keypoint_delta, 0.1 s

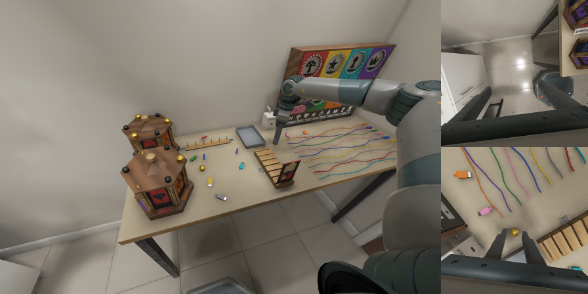R 282 490 609, 0 100 0, -43 0 -90, 42. L -625 231 157, 0 100 0, 96 0 28, 128. Base. Head -16 42. Camera 527, 0 67 74, 100 0 0

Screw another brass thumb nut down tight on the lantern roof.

R500517500499500500499500500 L500500500500500500500500500 B500500500
